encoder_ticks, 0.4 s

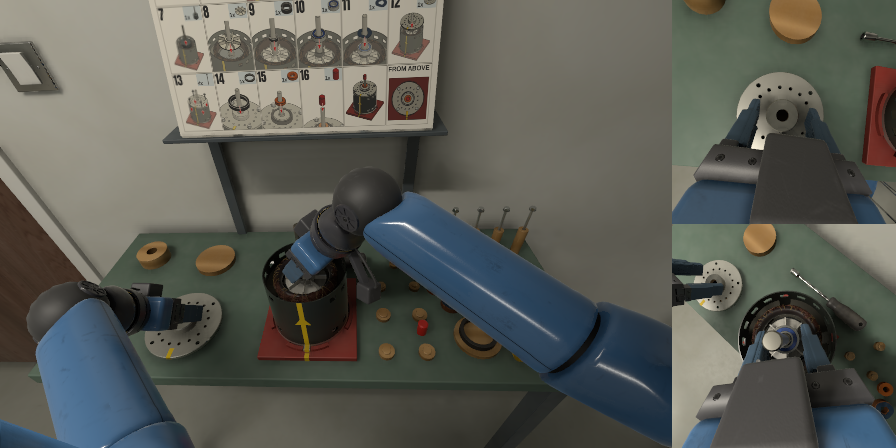R joints -47 14 90 0 -69 0, 471 195 933, 40 41 -82, 72 -69 0, 47. L joints 43 1 88 28 -67 -56, 468 445 828, 57 -7 -82, -12 -99 0, 66. Torso joints 754. Base. Camera 105 140 1314, 77 -1 -64, -5 -100 -5
1518,2203,3076,2043,1264,2051,47,2539,2054,3049,2372,1285,1410,66,754,0,0,2048

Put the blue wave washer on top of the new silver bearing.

1518,2204,3084,2044,1256,2050,50,2539,2055,3049,2372,1285,1410,66,754,0,0,2048
